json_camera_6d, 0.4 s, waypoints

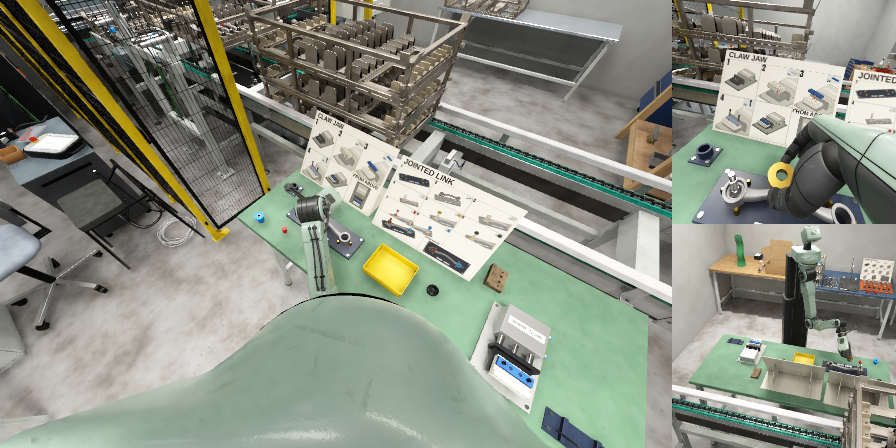R -64 -69 877, -32 23 92, 72 -57 40, 24, tips 20 26 148, 20 85 150, 8 54 76, -13 51 68. Base. Camera 1674, 0 -57 -82
{"arm": {"position": [-0.064, -0.069, 0.877], "rotation": [-0.616, -0.787, -0.018, 0.718, -0.571, 0.399], "gripper": 0.024, "thumb": [0.020, 0.026, 0.148], "index": [0.020, 0.085, 0.150], "middle": [0.008, 0.054, 0.076], "ring": [-0.013, 0.051, 0.068]}, "base": [0.000, 0.000, 0.000]}

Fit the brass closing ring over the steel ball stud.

{"arm": {"position": [-0.100, -0.092, 0.890], "rotation": [-0.650, -0.759, -0.044, 0.676, -0.604, 0.422], "gripper": 0.009, "thumb": [0.020, 0.036, 0.147], "index": [0.021, 0.074, 0.148], "middle": [0.008, 0.054, 0.076], "ring": [-0.013, 0.051, 0.068]}, "base": [0.000, 0.000, 0.000]}
